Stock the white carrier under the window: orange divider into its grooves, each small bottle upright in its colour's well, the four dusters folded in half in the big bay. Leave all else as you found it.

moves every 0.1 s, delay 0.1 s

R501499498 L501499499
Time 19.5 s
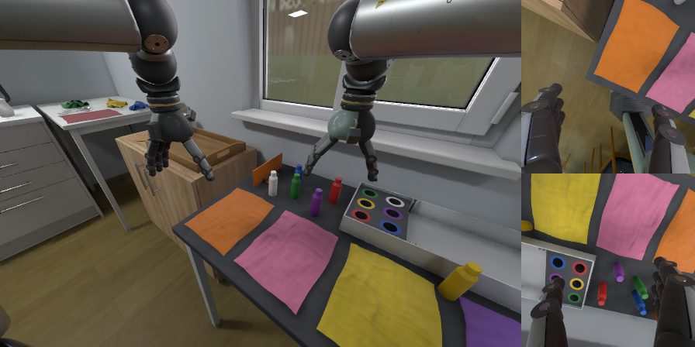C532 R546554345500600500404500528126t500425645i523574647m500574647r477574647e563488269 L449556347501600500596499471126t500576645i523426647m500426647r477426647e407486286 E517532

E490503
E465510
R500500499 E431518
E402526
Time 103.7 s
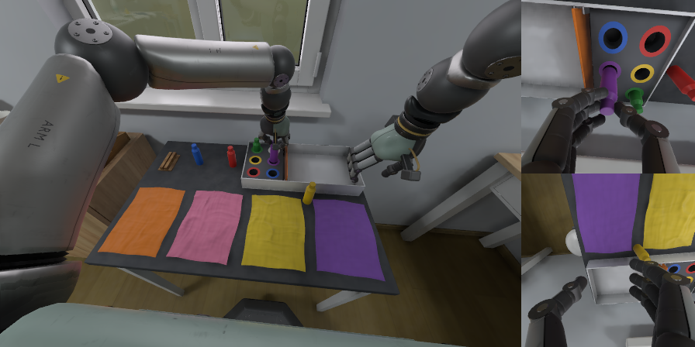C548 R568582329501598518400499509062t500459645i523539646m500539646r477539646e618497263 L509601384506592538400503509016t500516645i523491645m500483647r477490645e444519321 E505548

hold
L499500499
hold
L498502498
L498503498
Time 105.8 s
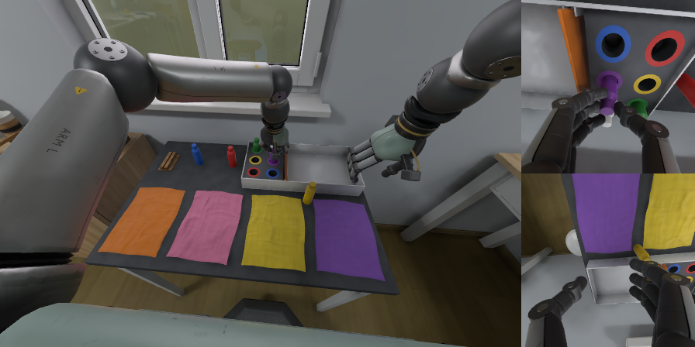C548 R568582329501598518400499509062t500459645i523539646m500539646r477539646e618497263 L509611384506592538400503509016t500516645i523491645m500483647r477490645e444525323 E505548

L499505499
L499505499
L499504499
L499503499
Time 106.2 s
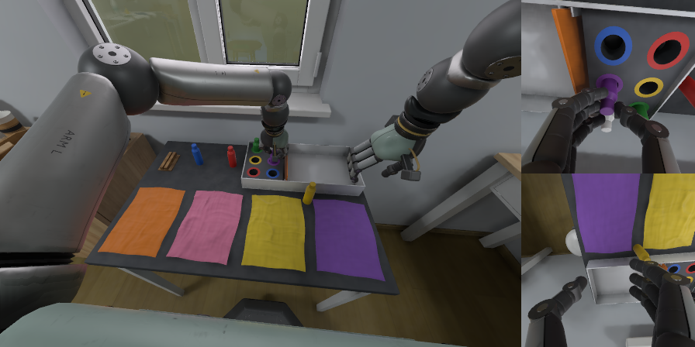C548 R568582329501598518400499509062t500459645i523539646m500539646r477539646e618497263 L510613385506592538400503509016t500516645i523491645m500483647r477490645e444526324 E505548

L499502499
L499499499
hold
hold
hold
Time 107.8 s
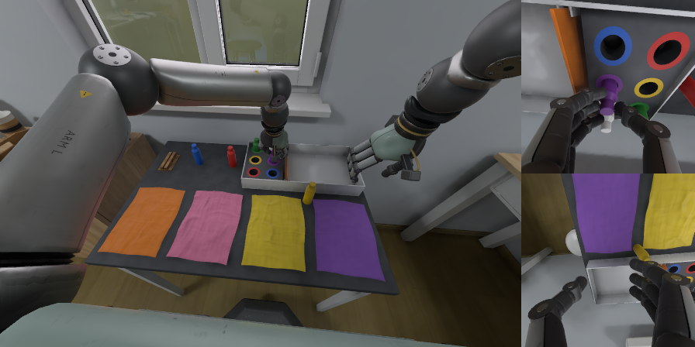C548 R568582329501598518400499509062t500459645i523539646m500539646r477539646e618497263 L509613385506592538400503509023t500520645i523488645m500479647r477487645e444526324 E505548

Li500489502m500495500r500490502
Li500493501m500499500r500493501
hold
hold
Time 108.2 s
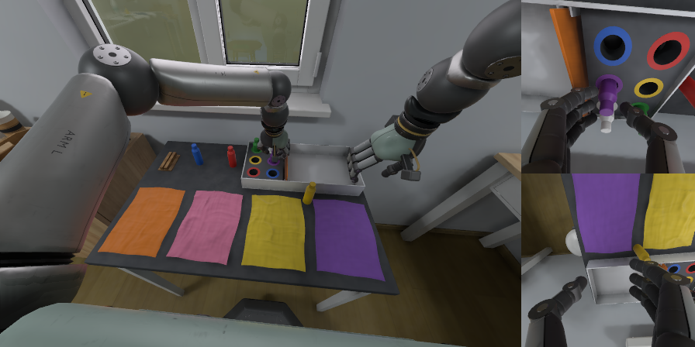C548 R568582329501598518400499509062t500459645i523539646m500539646r477539646e618497263 L509613385506592538400503509036t500527645i523476647m500473647r477475647e444526324 E505548

Li500499500
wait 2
R498500499i500499500m500499500r500499500 L499496498
R496501500t500501500 L499492496t500501500i500499500r500499500
R493502501501500500500t500504500i500498500m500498500r500498500 L498486493
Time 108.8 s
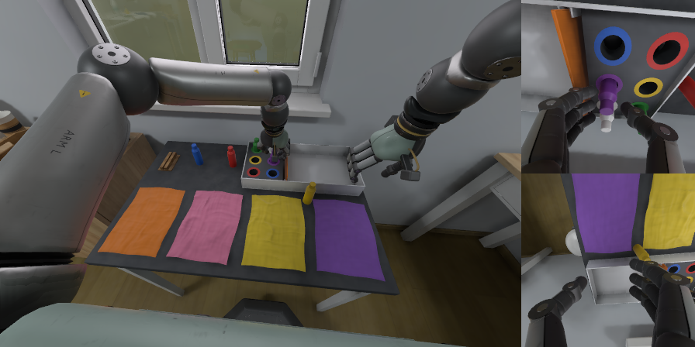C548 R568583329501598518400499509062t500459645i523539646m500539646r477539646e618497263 L509612384506592538400503509037t500528645i523474647m500473647r477474647e443525324 E505548

R491503501502500500500t500501500i500499500m500499500r500499500 L496481491
R488505502502500499500t500502500i500499500m500499500r500499500 L489479492i500499500
R485507503503500499500t500506499i500496500m500496500r500496500 L480481495500500501500
R482509504503500500500t500502500i500497500m500497500r500497500 L468488500
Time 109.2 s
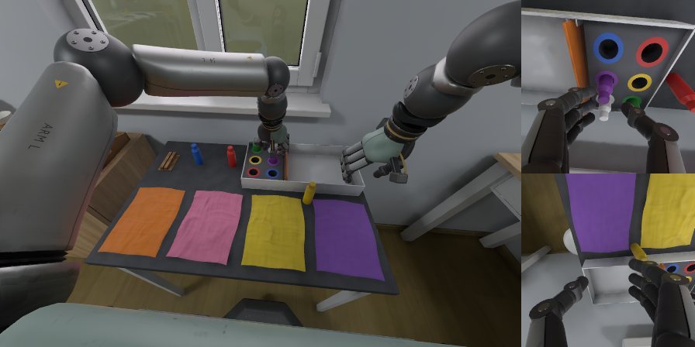C548 R563585330502598521400500509058t500462645i523538646m500538646r477538646e615496267 L505604381505592538400502509037t500528645i523473647m500473647r477473647e438521322 E505548

R482510504503500500500t500505500i500497500m500497500r500497500 L457494504499500501500
R482509504503500500500t500500501i500499500m500499500r500499500 L453498505e464498495
R482509504503500500500t500502500i500499500m500499500r500499500 L453498505t500501500m500499500r500499500e465497493
R482509503504500500500t500507499i500496500m500496500r500496500 L453498505499500501500
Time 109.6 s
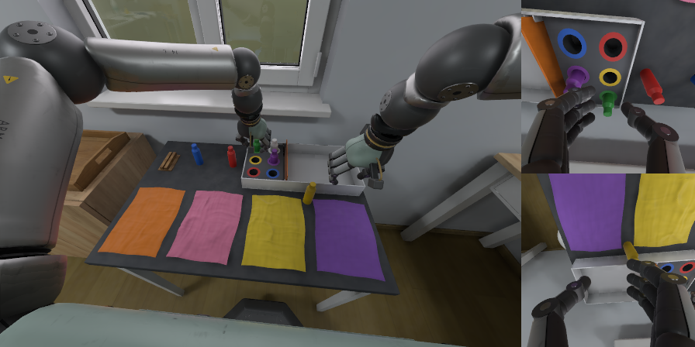C548 R556590333502597525400500509053t500465645i523535646m500535646r477535646e611496273 L486602383505593538400501509037t500528645i523473647m500473647r477473647e423519320 E505548

R482510503504500499500t500502500i500497500m500497500r500497500 L453498506
R483509504503500499500t500503500i500498500m500498500r500498500e484498515 L453499506499500501500
R482509505503500500500t500507499i500496499m500496499r500496499e484498514 L453498506i500499500
R483510504503500500500t500500501i500497500m500497500r500497500 L454498506499500500500
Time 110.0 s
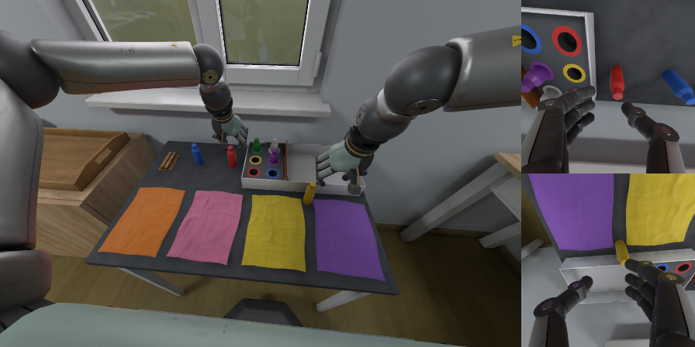C548 R548594335503596529400500509046t500469645i523532646m500532646r477532646e605495279 L466602385504593536400501509039t500529645i523473647m500473647r477473647e408520315 E505548

R484510504503499500500t500504500 L454498506499500501500
R486511504503499500500t500498501i500500501m500500501r500500501 L453498506499500501500e477501488
R490512505503500500500t500501500 L454498505
R493513504t500499500i500498500m500498500r500498500 L457500504499500501500
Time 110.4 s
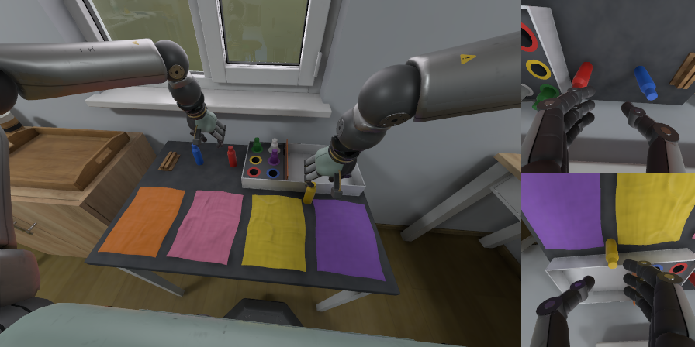C548 R542599337503594533400500509042t500470645i523531647m500531647r477531647e600497285 L446602388504594535400500509039t500529645i523472647m500473647r477472647e396521309 E505548

R495513504501500500500 L462503504
R498512503 L470506504
R500509503 L478508502
R501506502i500499500m500499500r500499500 L485505501
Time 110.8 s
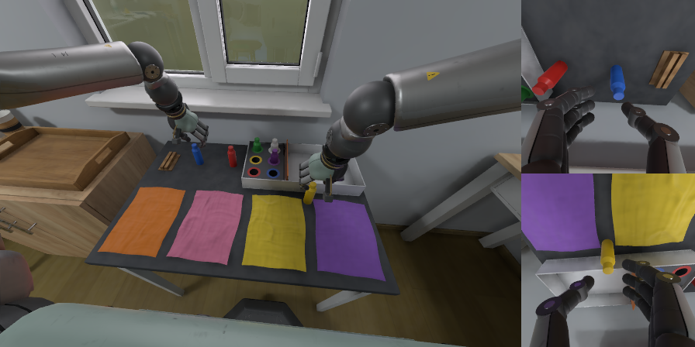C548 R541604339503594534400500509041t500470645i523529647m500529647r477529647e598499289 L432604390503594534400500509039t500529645i523472647m500473647r477472647e390524306 E505548

R501503500 L491502500
R501501499 L497501499
L500500499
hold
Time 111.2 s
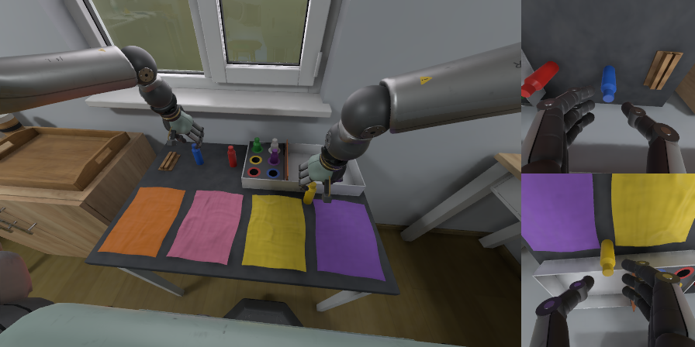C548 R541606340503594534400500509040t500470645i523528647m500528647r477528647e598500290 L430605390503594534400500509039t500529645i523472647m500473647r477472647e389525305 E505548

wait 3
L502499499
L503499499
hold
hold
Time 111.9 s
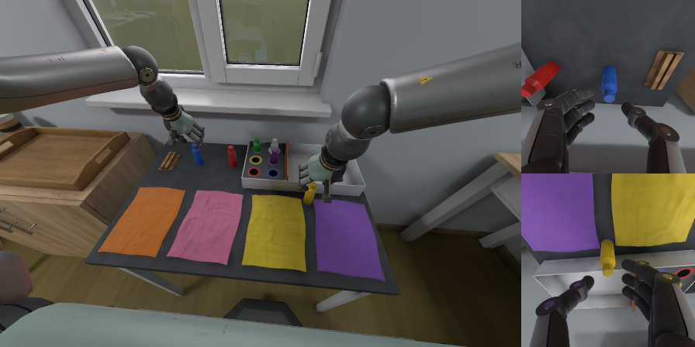C548 R541606340503594534400500509040t500470645i523528647m500528647r477528647e598500290 L430605390503594534400500509039t500529645i523472647m500473647r477472647e389524306 E505548

hold
R500501499t500501500
R501503500t500502500i500498500m500498500r500498500
R501506502i500499500m500499500r500499500
R501509503t500506499i500497500m500497500r500497500
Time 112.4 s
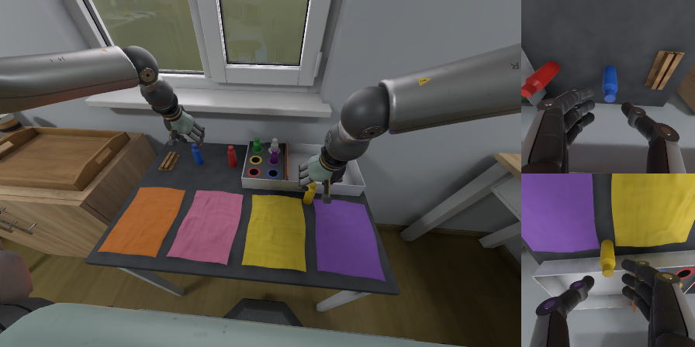C548 R541607340503594534400500509039t500471645i523527647m500527647r477527647e598501291 L430605390503594534400500509039t500529645i523472647m500473647r477472647e389524306 E505548

R501511504t500502500
R501510504t500503500
R501510503t500500501
R501510503t500501500
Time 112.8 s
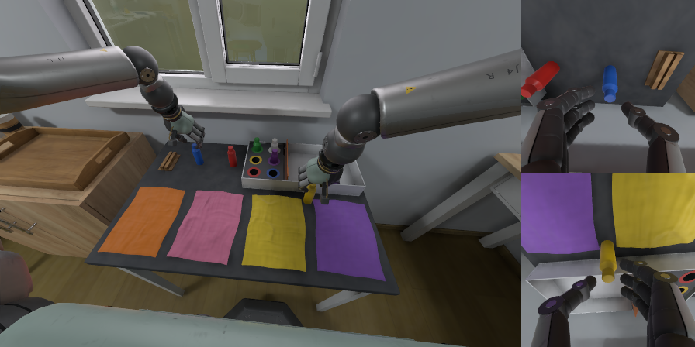C548 R541611342503594534400500509034t500474645i523525647m500525647r477525647e597504293 L430605390503594534400500509039t500529645i523472647m500473647r477472647e389524306 E505548

R501508502t500504499i500497500m500497500r500497500e502512507
R501504501t500501500i500499500m500499500r500499500e504512506
Rt500504499i500498499m500498499r500498499e502506503
Rt500500501i500499500m500499500r500499500
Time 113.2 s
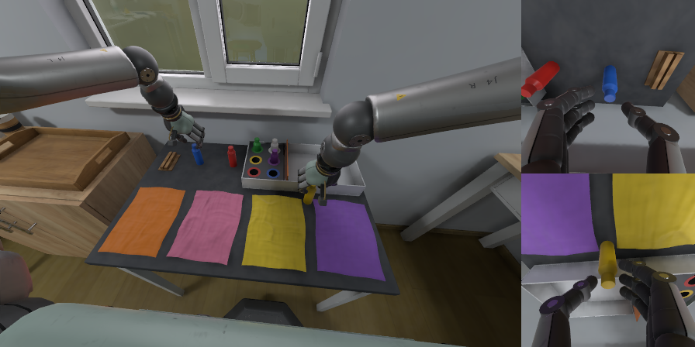C548 R541615343503594534400500509030t500476645i523524647m500524647r477524647e598508295 L430606390503594534400500509039t500529645i523472647m500473647r477472647e389525306 E505548

L500499498
Rt500500501
Rt500504500i500496500m500496500r500496500
Rt500506500i500493500m500493500r500493500
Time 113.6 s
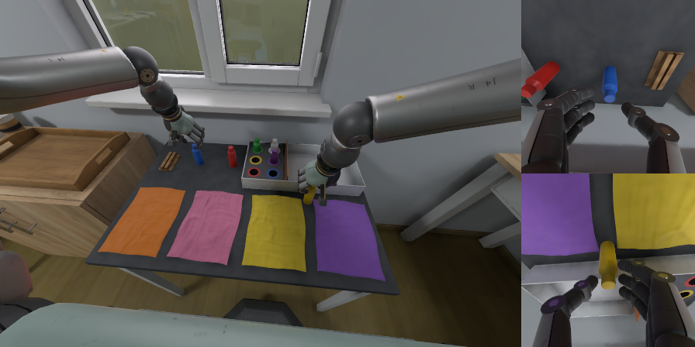C548 R541615343503594534400500509029t500476645i523523646m500523646r477523646e598508295 L430606390503594534400500509039t500529645i523472647m500473647r477472647e389525306 E505548

Rt500506500i500490500m500490500r500490500
Rt500506500i500495500m500495500r500495500
Rt500506500i500495500m500498500r500495500
Rt500503498i500500499m500499499r500500499
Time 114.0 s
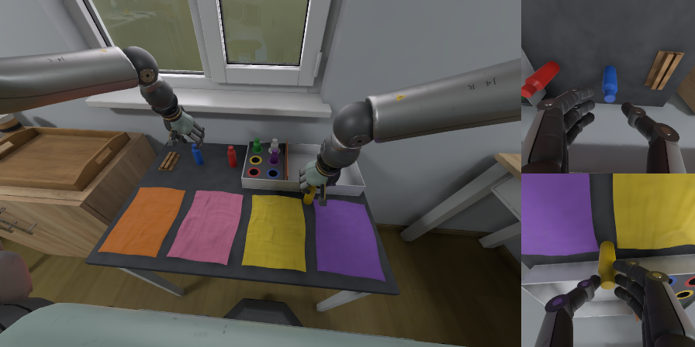C548 R541615343503594534400500509018t500481646i523515647m500517647r477515647e598508295 L430606390503594534400500509039t500529645i523472647m500473647r477472647e389525306 E505548

Rt500506497i500499499m500496498r500499499
Rt500506497i500499499m500494498r500499499
hold
Rt500506498i500498500m500493498r500498500
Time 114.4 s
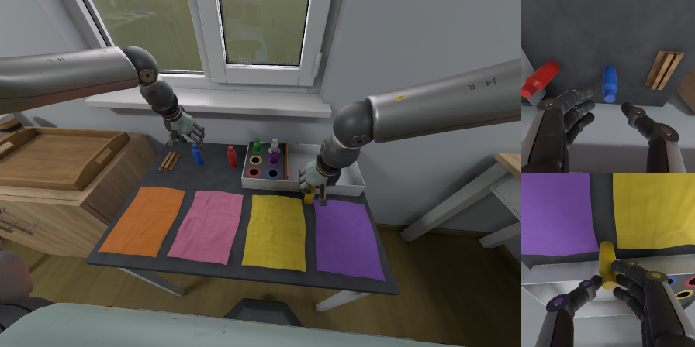C548 R541615343503594534400500509017t500483644i523513646m500518647r477513646e598508295 L430606390503594534400500509039t500529645i523472647m500473647r477472647e389525306 E505548

hold
hold
Rm500492498
hold
hold
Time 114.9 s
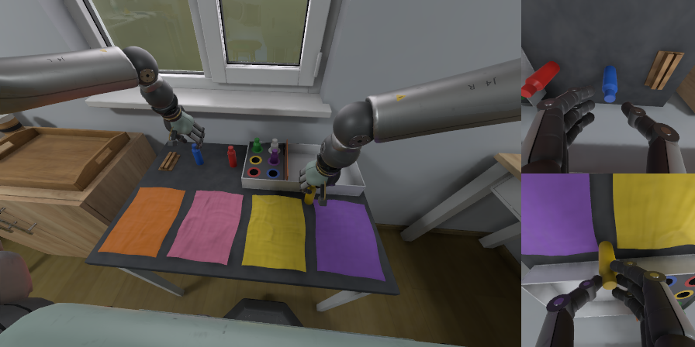C548 R541615343503594534400500509016t500484644i523512646m500518647r477512646e598508295 L430606390503594534400500509039t500529645i523472647m500473647r477472647e389525306 E505548

R500496499
R500491499
R500483499
R499476500
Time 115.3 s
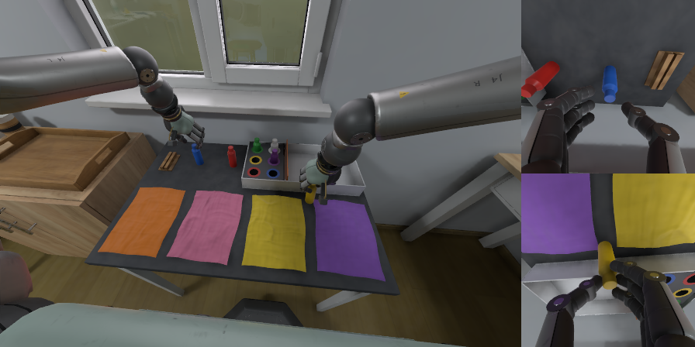C548 R541611343503594534400500509016t500484644i523512646m500518647r477512646e598506293 L430606390503594534400500509039t500529645i523472647m500473647r477472647e389525305 E505548

R496468501
R493463503500500501500
R487463506500500502500
R483468509
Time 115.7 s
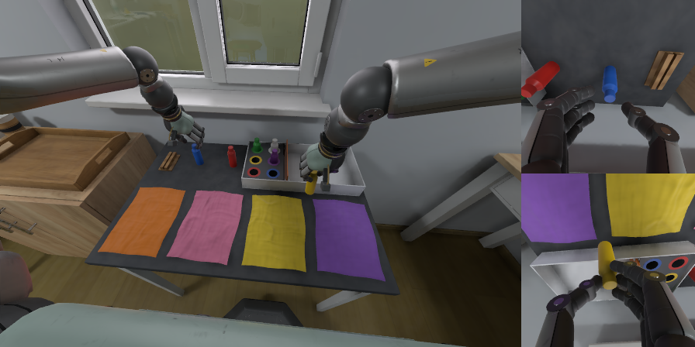C548 R538597345501594534400498509016t500484644i523512646m500518647r477512646e598500289 L430606390503594534400500509039t500529645i523472647m500473647r477472647e389525306 E505548

R475479514500500501500t500505499m500491497e476490507
R469491518e468495514
R465498520e463500518
R464500520
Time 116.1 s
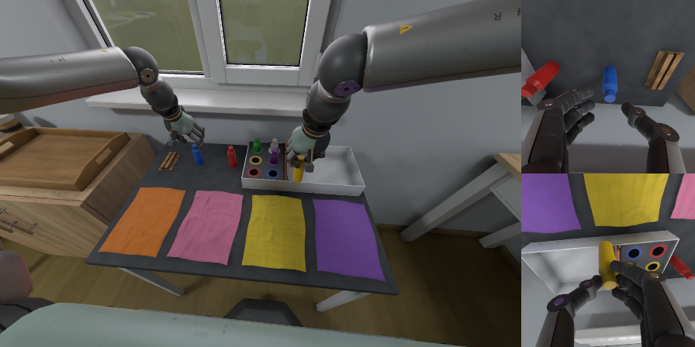C548 R525591352501594533400498509016t500484645i523512646m500518647r477512646e586497294 L430606390503594534400500509039t500529645i523472647m500473647r477472647e389525306 E505548

R463499521
R464499520
R465500520
R465500521
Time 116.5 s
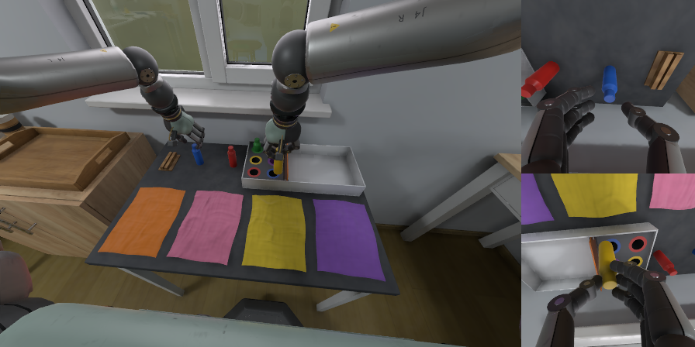C548 R509591362501594533400498509016t500484645i523512646m500518647r477512646e569500300 L430606390503594534400500509039t500529645i523472647m500473647r477472647e389525305 E505548

R468501523e460509509
R473502527501500500500
R480503530
R486505531
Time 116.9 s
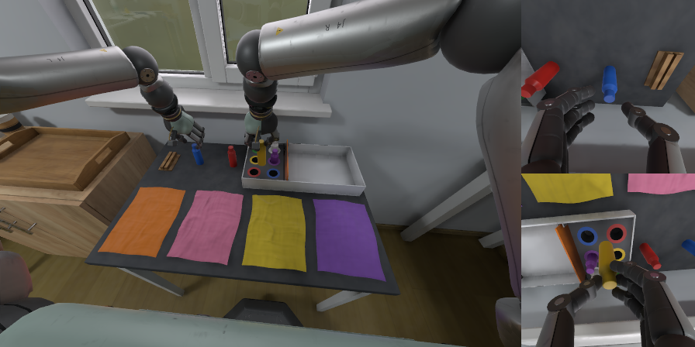C548 R496593374501594533400498509016t500484645i523512646m500518647r477512646e553504304 L430606390503594534400500509039t500529645i523472647m500473647r477472647e390524305 E505548

R490507527
R493508520i500499500m500490497r500499500
R497510512
R500511506
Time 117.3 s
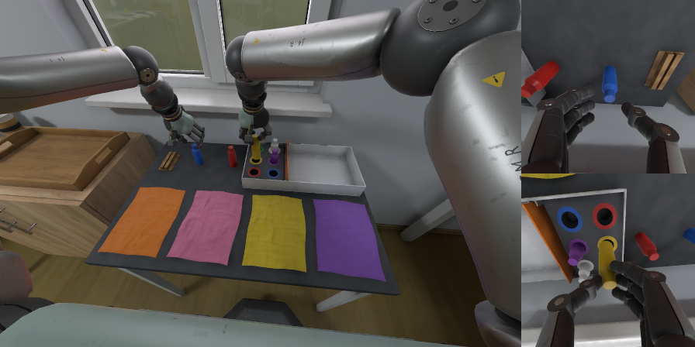C548 R493597383501594533400498509016t500484645i523511646m500518647r477511646e544511307 L430606390503594534400500509039t500529645i523472647m500473647r477472647e390524305 E505548

R501508502
R501505500
R501502499
hold
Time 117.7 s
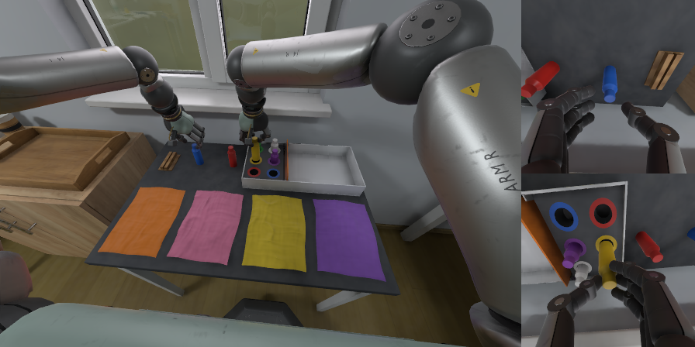C548 R493600384501594534400498509016t500484645i523511646m500517647r477511646e544513308 L430606390503594534400500509039t500529645i523472647m500473647r477472647e389524305 E505548

hold
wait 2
R502498499
hold
R502499498
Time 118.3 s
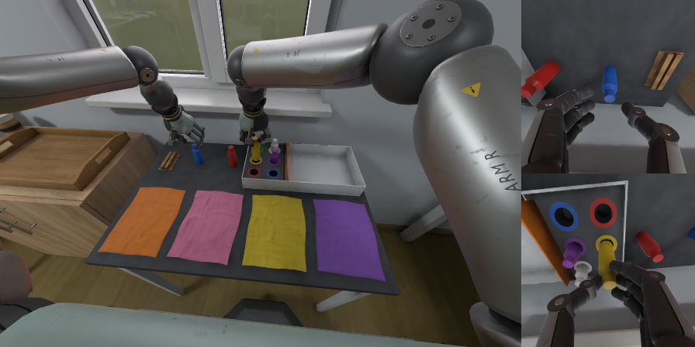C548 R493600384501594534400498509016t500484645i523511646m500517647r477511646e544513308 L430606390503594534400500509039t500529645i523472647m500473647r477472647e389524305 E505548

hold
hold
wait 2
R501500499
R501500499500500501500
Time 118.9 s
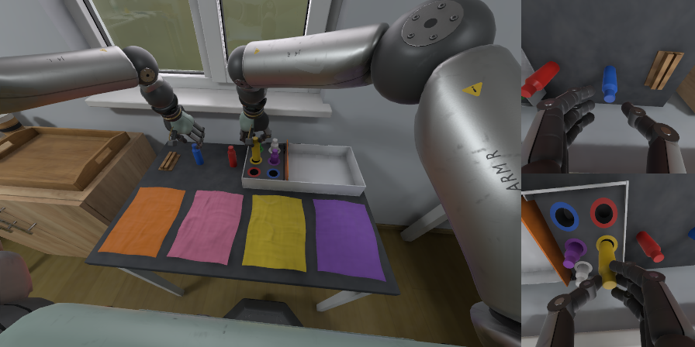C548 R493600384501594534400498509016t500484645i523511646m500517647r477511646e545513308 L430606390503594534400500509039t500529645i523472647m500473647r477472647e389524305 E505548

R501501499
R502501499501500502500
R502502499
R501502499m500489497
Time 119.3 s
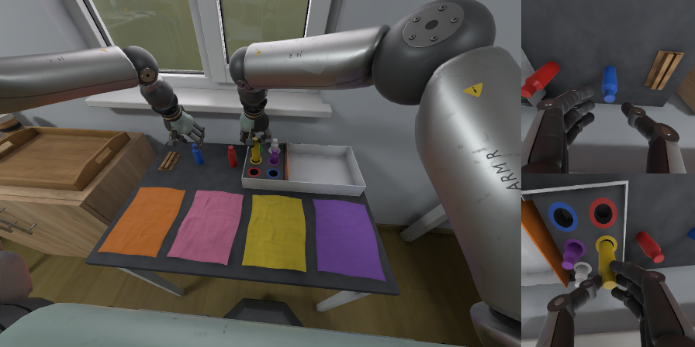C548 R493601384499594534400496509016t500484645i523511646m500517647r477511646e547514308 L430606390503594534400500509039t500529645i523472647m500473647r477472647e390524305 E505548

R500502499500500501500
R501503499
R502504498
R501504498
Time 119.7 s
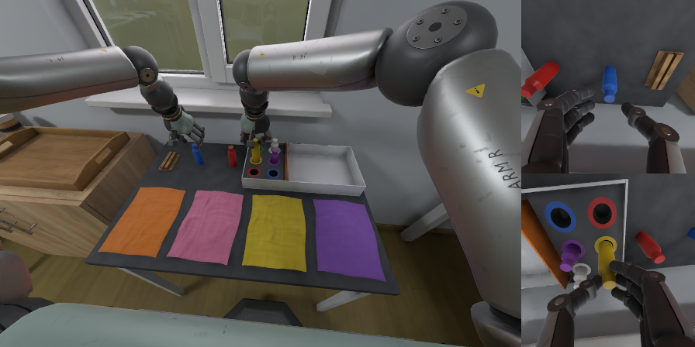C548 R493602385498594534400495509016t500484645i523511646m500517648r477511646e547515309 L430606390503594534400500509039t500529645i523472647m500473647r477472647e390524305 E505548

R501504498
R501505499
R501505499
R501504499
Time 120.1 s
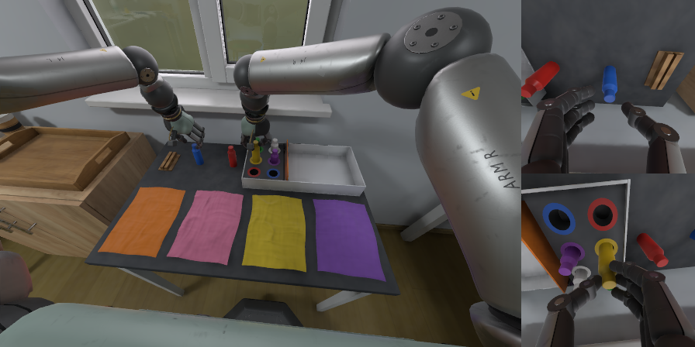C548 R493605385498594534400495509016t500483645i523511646m500517648r477511646e547516309 L430606390503594534400500509039t500529645i523472647m500473647r477472647e389524305 E505548

R501504498
R501504498
R501504499e496503501
R501504499e495503501
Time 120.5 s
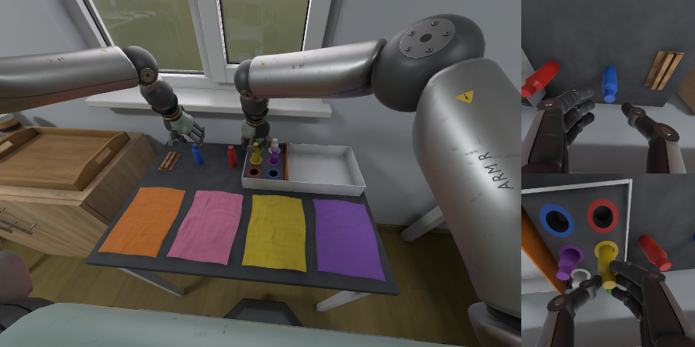C548 R493607385498594534401495509016t500483645i523511646m500517648r477511646e547517310 L430606390503594534400500509039t500529645i523472647m500473647r477472647e389524305 E505548

R500504498e497504501
R501505498
R501504499
R501504499
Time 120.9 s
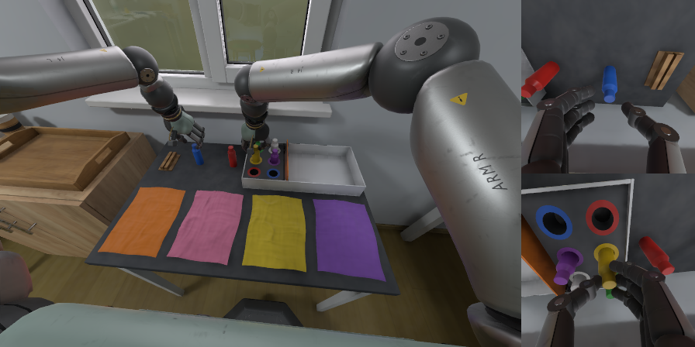C548 R493610384498594534400495509016t500483645i523511646m500517648r477511646e547518310 L430606390503594534400500509039t500529645i523472647m500473647r477472647e389524305 E505548

R501504499
R501504499
R501504499
R501504498
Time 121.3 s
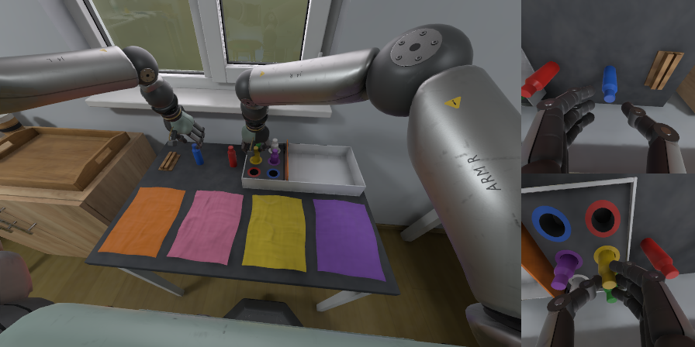C548 R493612385498594534400495509016t500483645i523511646m500517648r477511646e547519311 L430606390503594534400500509039t500529645i523472647m500473647r477472647e389524305 E505548

R501504498
R501503499
R501503499
hold
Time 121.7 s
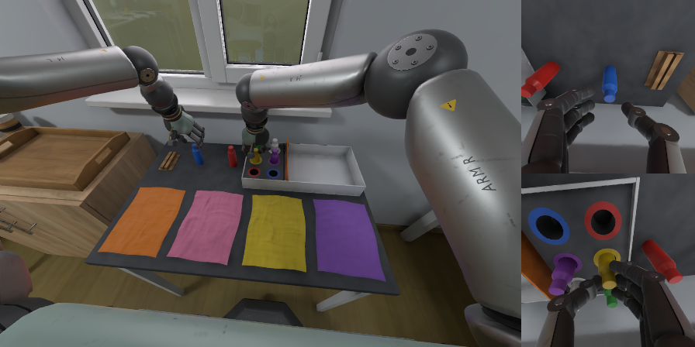C548 R493614385498594534401495509016t500483645i523511646m500517648r477511646e547520311 L430606390503594534400500509039t500529645i523472647m500473647r477472647e389524305 E505548

R501499499
R501499499
hold
hold
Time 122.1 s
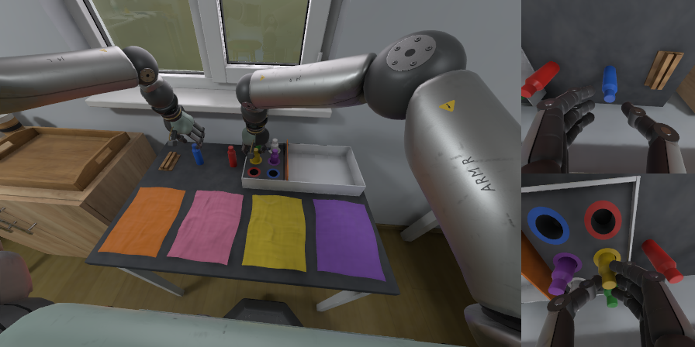C548 R493614385498594534400495509016t500483645i523511646m500517647r477511646e547520311 L430606390503594534400500509039t500529645i523472647m500473647r477472647e390524305 E505548

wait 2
Rt500504499m500493497
Rt500502500m500497499
Rt500499500m500501500
Ri500501500r500501500
Rt500499500i500502500m500501500r500502500
Rt500499500m500501500
Rt500497500i500504500m500503500r500504500
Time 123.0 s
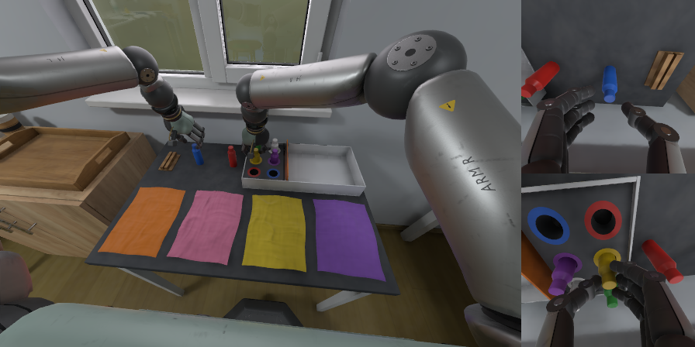C548 R493614385498594534400495509019t500482645i523512646m500519648r477512646e547520311 L430606390503594534400500509039t500529645i523472647m500473647r477472647e389524305 E505548

Rt500492499i500508500m500506499r500508500
Rt500490499i500512501m500508499r500512501
Rt500492500i500511501m500506499r500511501
Rt500496500m500503500
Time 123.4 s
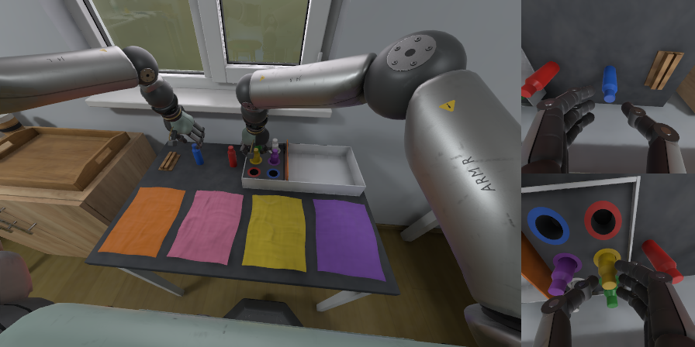C548 R493614385498594534400495509034t500474645i523522646m500526647r477522646e547520311 L430606390503594534400500509039t500529645i523472647m500473647r477472647e389524305 E505548

hold
hold
hold
R501496497
R501492496t500498500i500502500m500501500r500502500
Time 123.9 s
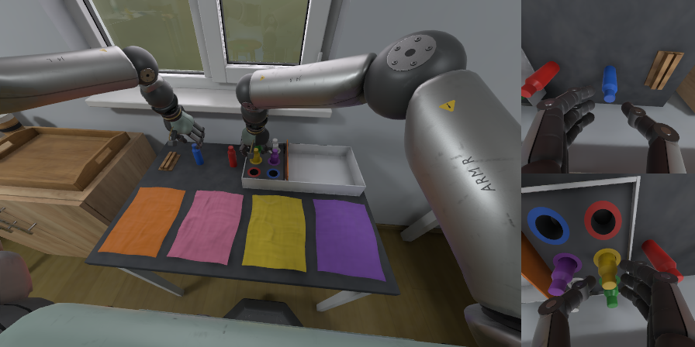C548 R493613384498594534400495509036t500473645i523525646m500527647r477525646e547520311 L430606390503594534400500509039t500529645i523472647m500473647r477472647e389524305 E505548

R501486494
R501480491
R504477487500499499500i500502500m500501500r500502500
R509477483499496499500t500499500i500501500r500501500
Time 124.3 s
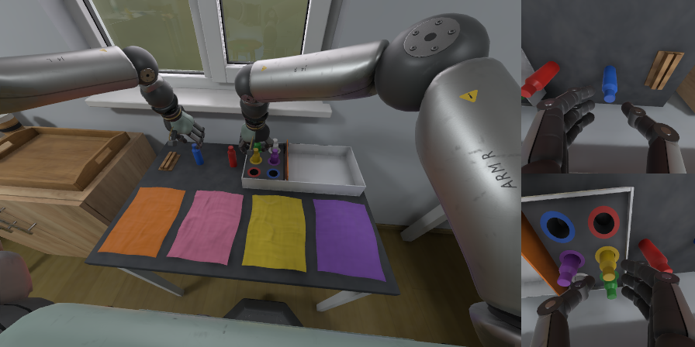C548 R494606381498594535400495508038t500471645i523527647m500527647r477527647e549515309 L430606390503594534400500509039t500529645i523472647m500473647r477472647e389524305 E505548

R516483477497491497500
R522490473496486495500t500499500m500501500
R525494471496483494500e523483491
R526495470496483494500e523483490
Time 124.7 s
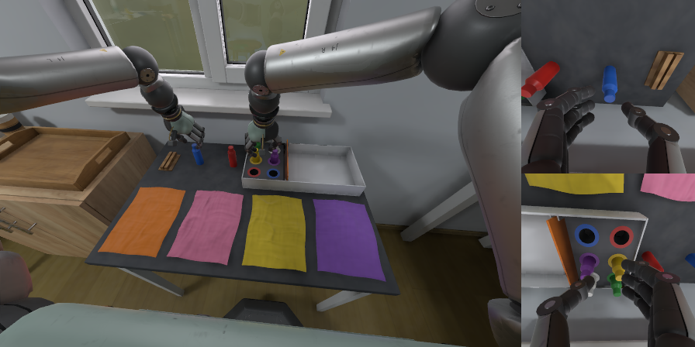C548 R502601370498595530401502489040t500470645i523528647m500528647r477528647e560506305 L430606390503594534400500509039t500529645i523472647m500473647r477472647e389524305 E505548

R526495470495484494500e523486490
R526495470495484495500t500499500i500501500r500501500e522487489
R526496470495483494500
R526496470496483494500
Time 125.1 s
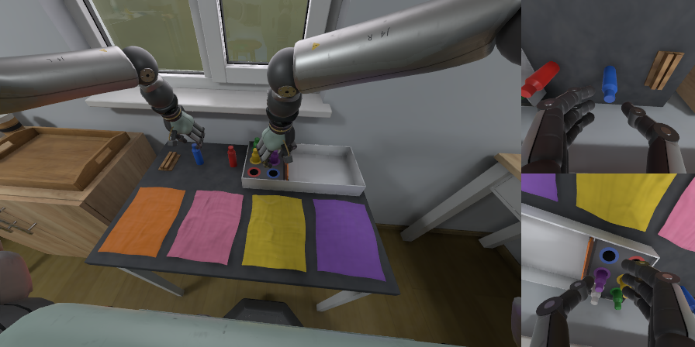C548 R513599358500597524407509464041t500470645i523528647m500528647r477528647e570499300 L430606390503594534400500509039t500529645i523472647m500473647r477472647e389524305 E505548

R525498471496483495500
R524500473496483497500m500501500
R524502474495482497500
R524503475495482498500
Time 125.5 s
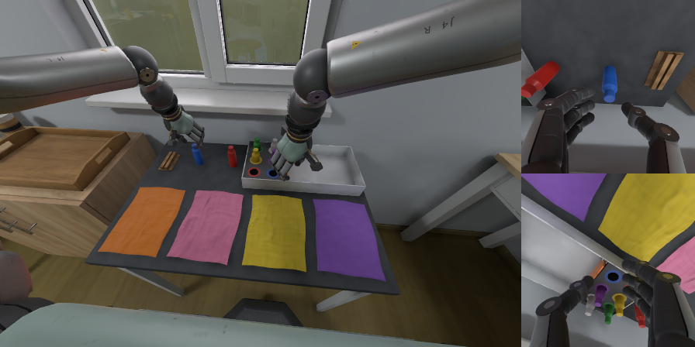C548 R523599346500598519421511440041t500470645i523529647m500529647r477529647e581496295 L430605390503594534400500509039t500529645i523472647m500473647r477472647e389524306 E505548

R523503475496482499500e522496488
R523503475496483499500
R523503475496483498500
R523504475496482498500t500499500i500501500r500501500
